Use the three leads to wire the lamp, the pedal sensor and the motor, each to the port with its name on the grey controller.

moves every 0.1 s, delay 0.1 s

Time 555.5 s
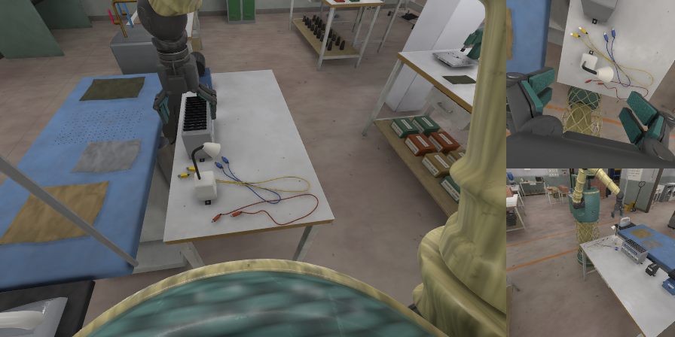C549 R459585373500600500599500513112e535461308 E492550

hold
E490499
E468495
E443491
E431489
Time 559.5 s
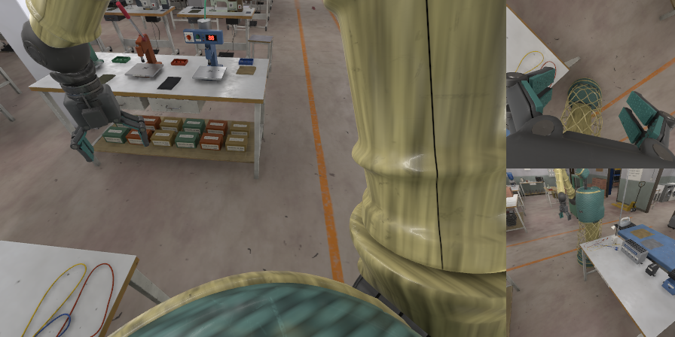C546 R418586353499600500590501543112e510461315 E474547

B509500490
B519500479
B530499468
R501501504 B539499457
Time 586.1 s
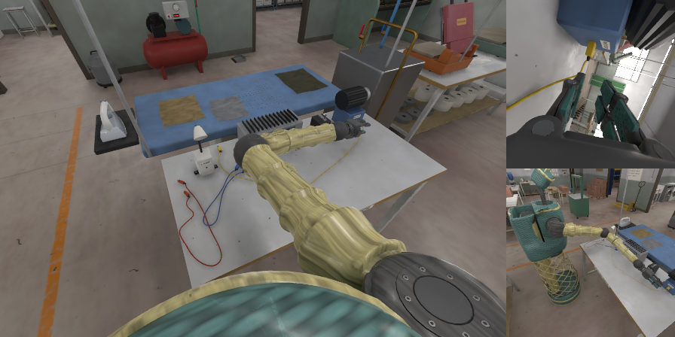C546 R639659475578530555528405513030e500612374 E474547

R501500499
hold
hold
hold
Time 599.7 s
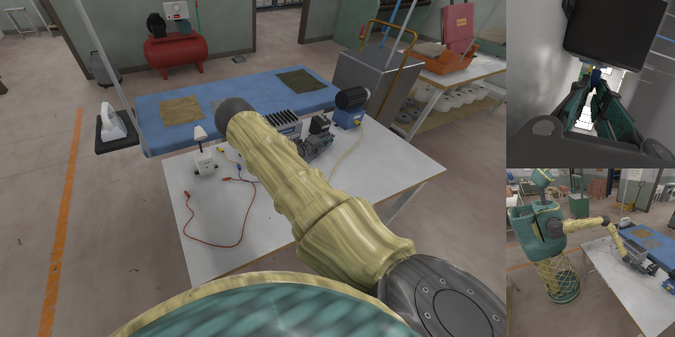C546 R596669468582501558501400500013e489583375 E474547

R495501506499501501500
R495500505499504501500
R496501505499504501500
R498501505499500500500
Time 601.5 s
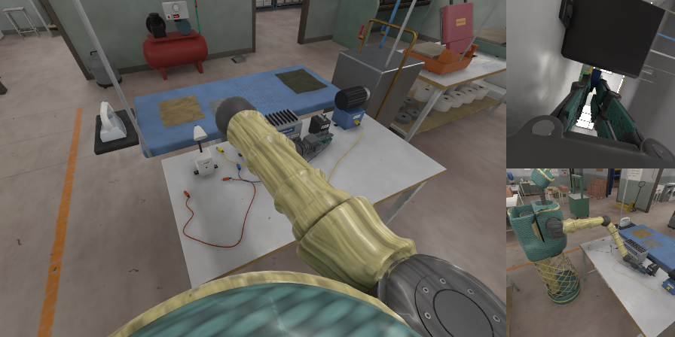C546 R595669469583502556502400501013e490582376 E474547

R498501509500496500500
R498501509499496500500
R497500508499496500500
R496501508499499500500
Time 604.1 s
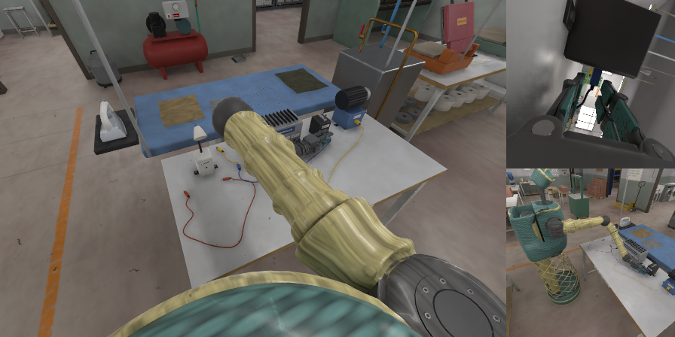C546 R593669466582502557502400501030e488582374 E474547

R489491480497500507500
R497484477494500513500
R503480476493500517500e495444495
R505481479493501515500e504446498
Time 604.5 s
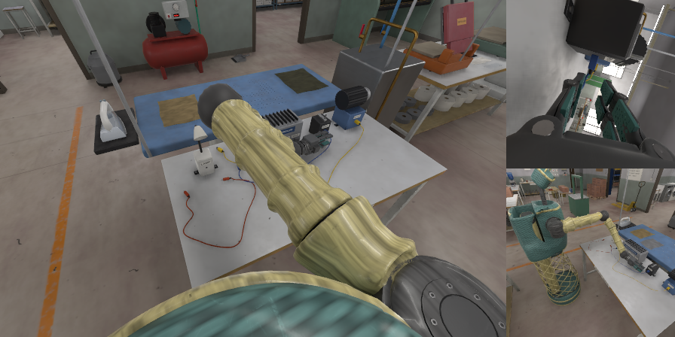C546 R590664458581517557516402507030e481571370 E474547

R504487485494501511500e507459499
R502493493497500506500e504478499
Re502493500
hold
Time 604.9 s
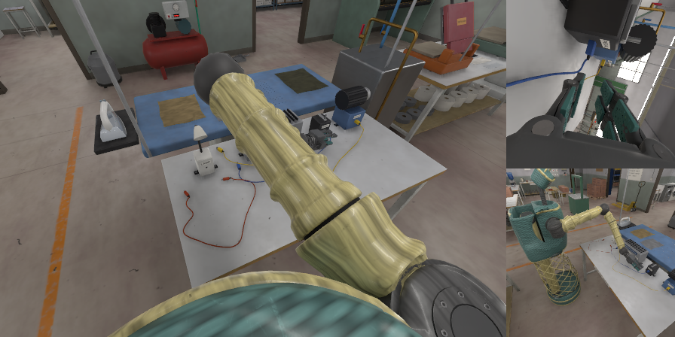C546 R592660452577532555529405514030e482553370 E474547

hold
R489499496498501505540
R477498492496502509540
R465496488494503513538
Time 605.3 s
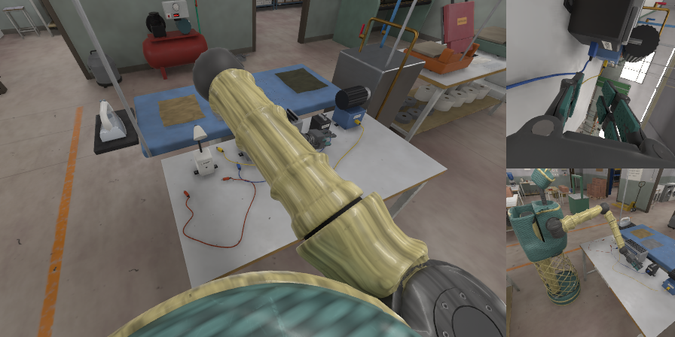C546 R588660451576537554534407515044e482551369 E474547

R457496485492503517500
R453496484492502519500
R452497483492502519500
R452498484492502519500e537440494
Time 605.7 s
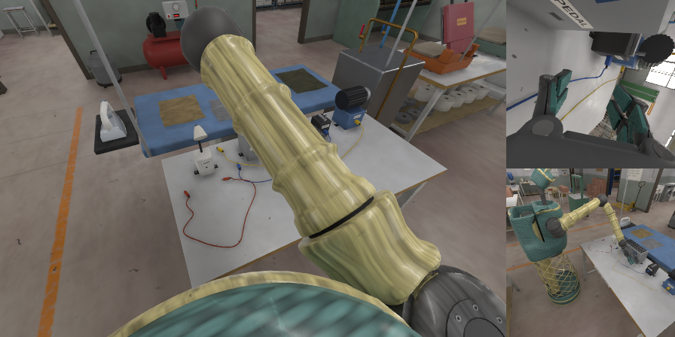C546 R570658445566559546556420523072e482532363 E474547

R451498484492502519500
R452498484492502519500
R451499484492502518500
R450501483493502518500e562468504
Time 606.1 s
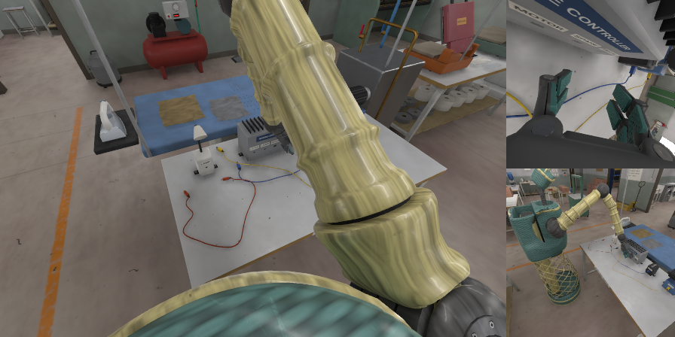C546 R549657438548579537576441528072e499509361 E474547

R451502483494503517500e556478505
R451503484494503516500
R451505484494502515500
R451506484495502514500e532499507
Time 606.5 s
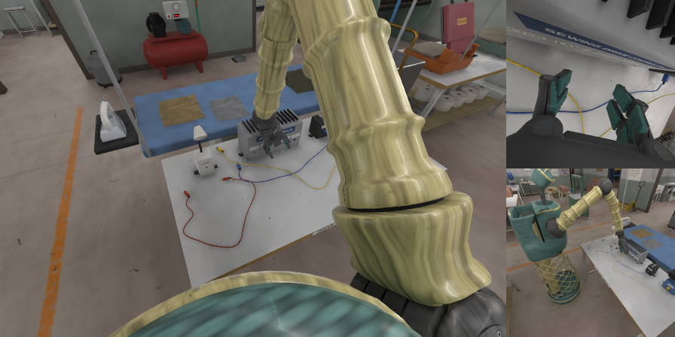C546 R527659431529591528588463529072e520499362 E474547

R452507483495502514500
R452508483495502513500
R453509483496502513500
R453509484496502512500e512509508
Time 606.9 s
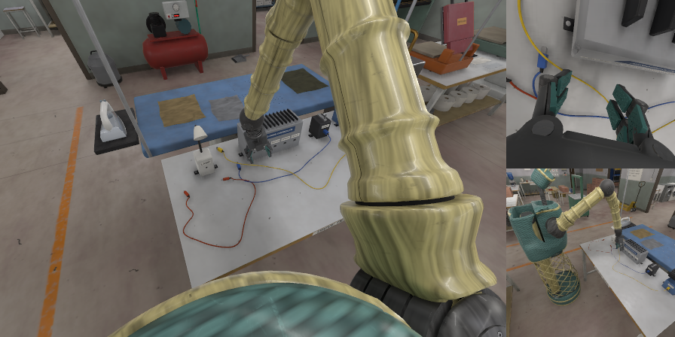C546 R506662424512597521594482528072e529499365 E474547

R456507485496502511500e513511509
R466505488497502510500e510509507
R477504492498501507500e506507505
R487503495499500504500e505505504
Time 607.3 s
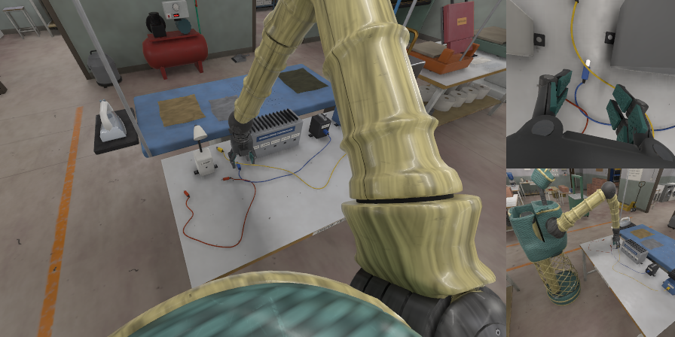C546 R488664419497599517597499526072e532503368 E474547

hold
hold
hold
hold
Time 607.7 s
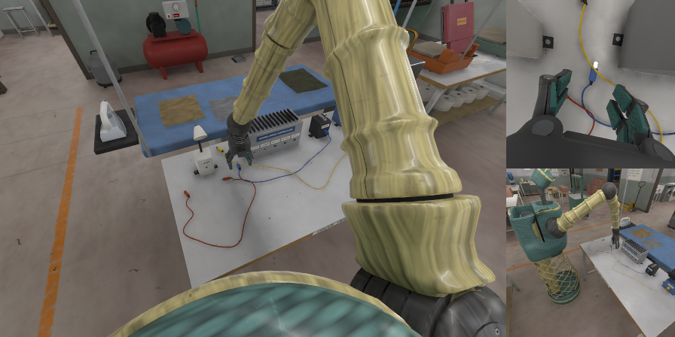C546 R487665418495599516596500526072e533504368 E474547

R500502500500499500460
R500505500500498500460
R500506500500498500460
R499506501500498500500
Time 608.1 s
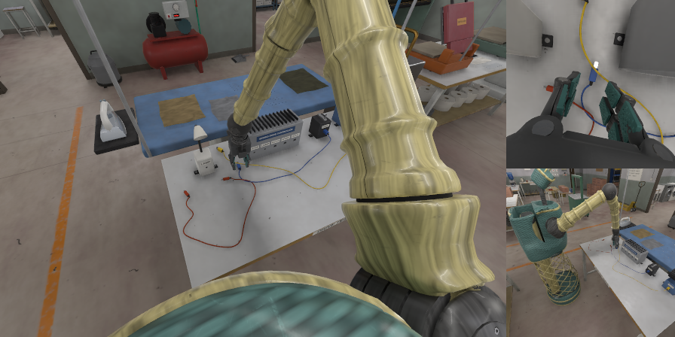C546 R487666418495599516596500528033e533504369 E474547

R499507501500498500500
R499510501500497500500
R500513501
R500515500500498500500
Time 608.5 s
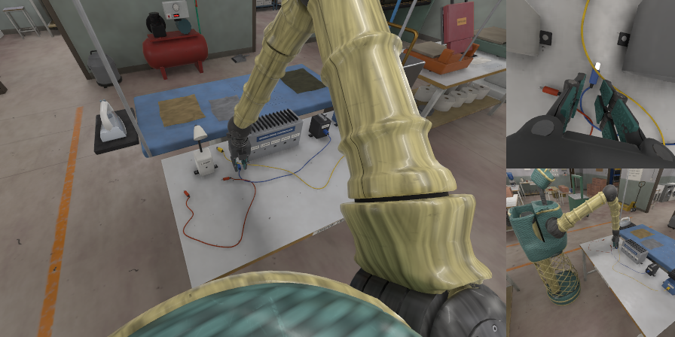C546 R487670419494599516595500532028e533507371 E474547

R499515500
R500514499501500500472
R501508500
R501502500500500500500
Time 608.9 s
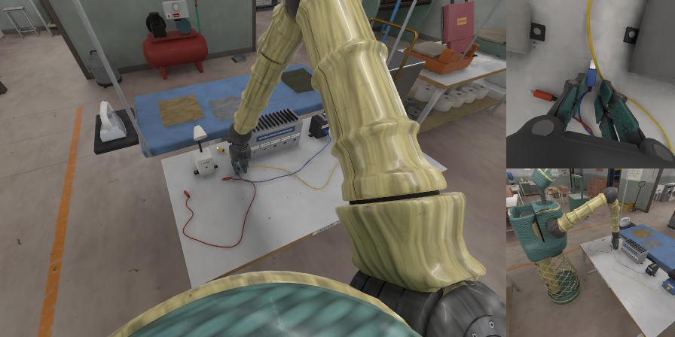C546 R487676419494598516595500533022e529512372 E474547

R502502500
hold
hold
R500501500
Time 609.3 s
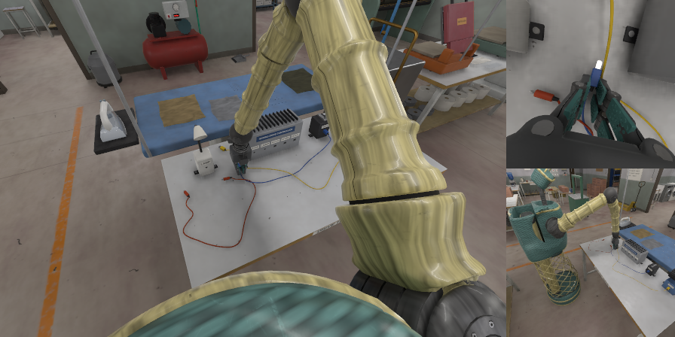C546 R487676419494598516594501533013e529512372 E474547

hold
hold
R501488500
R504476501500500497500e513484493
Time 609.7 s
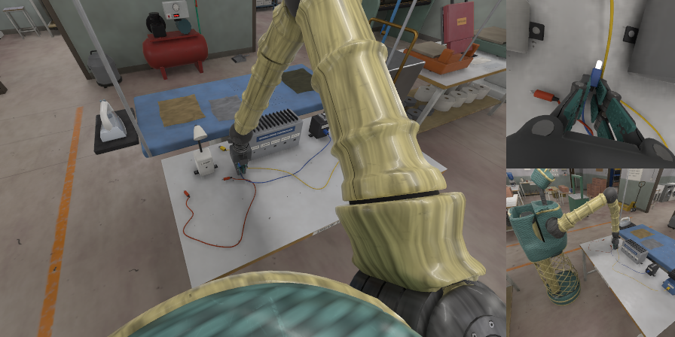C546 R487676419494598516594500533013e529512372 E474547

R521474503504499488500e494479487
R539482505508498478500e464480481
R548489507511498471500e448489481
R552495508512499468500e441502484
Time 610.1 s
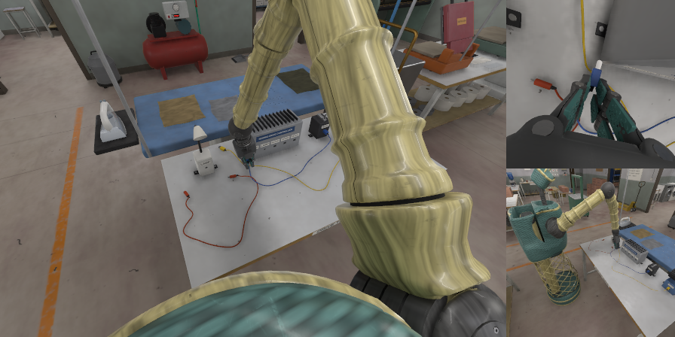C546 R499667421515596524591478534013e525504367 E474547

R555497509513499468500e428513482
R557497508513498467500e420525482
R556496508513498466500e423538484
R554496508514498467500e432550489
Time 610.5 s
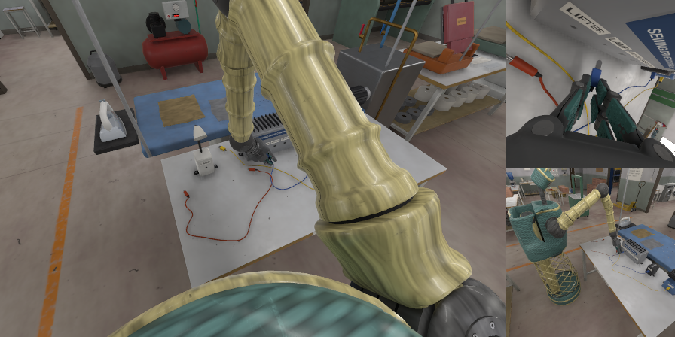C546 R523666424555573540569433528013e498508360 E474547

R555496508514498467500e445558495
R555495508514498467500e469560507
R554496507514497468500e481566513
R550498507514497470500e491567516
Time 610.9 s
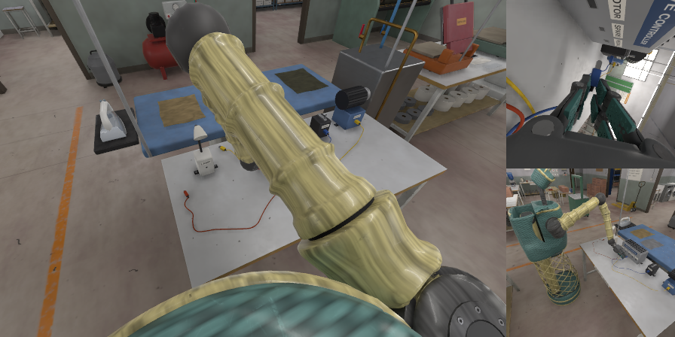C546 R547663428579531552529405513013e477530359 E474547

R531503510510498478500e505551518
R513509512505499488500e509534514
R504507509e506519508
Re501507502
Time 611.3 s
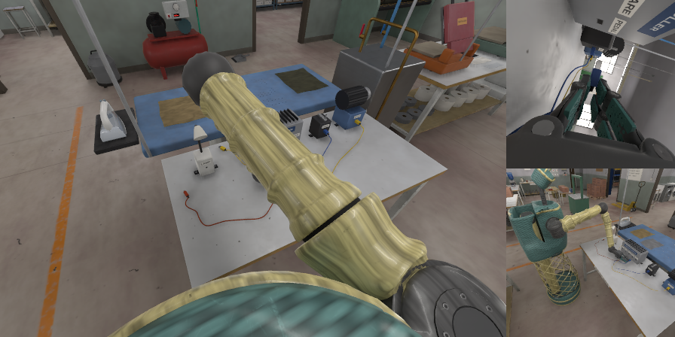C546 R559665432583503556502400502013e477552366 E474547

R499499499501500500500
R499500499
R500501500500500500500
R500500500
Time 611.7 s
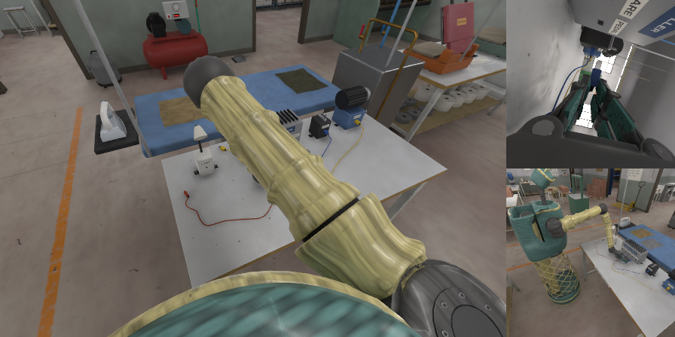C546 R559666432583502556502400501013e477554367 E474547

hold
hold
R500499500
hold
hold
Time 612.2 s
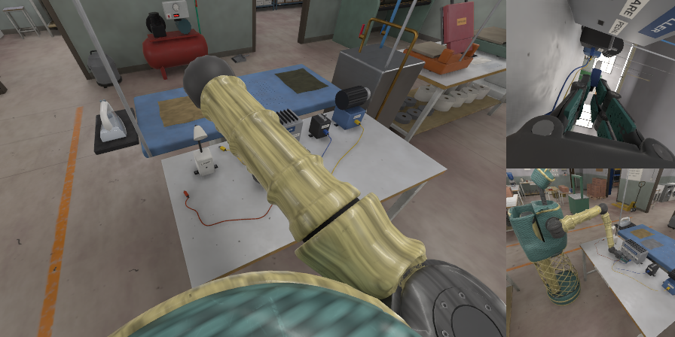C546 R559665432583502556502400501013e477554366 E474547

hold
R497502510
R494505520
R493508525e508511507
R494507525e509509507
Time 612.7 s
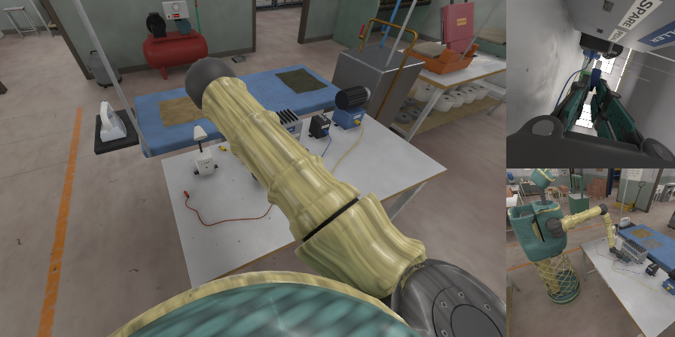C546 R558666437583502556502400501013e478555367 E474547

R496505519e506509505
R497503513e505506504
R498501508
R500500506
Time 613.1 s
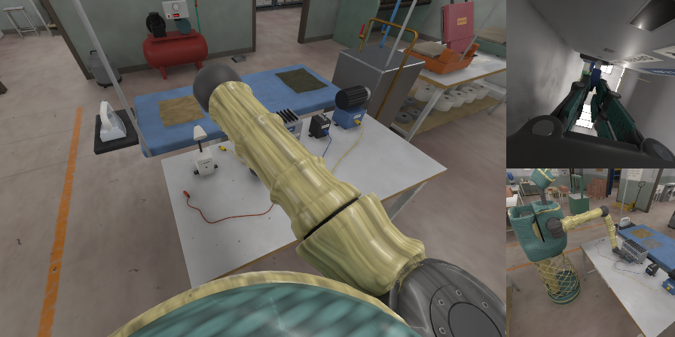C546 R556669446583502556502400501013e481559370 E474547

R500500505
R498500504
R498500504
R499500503
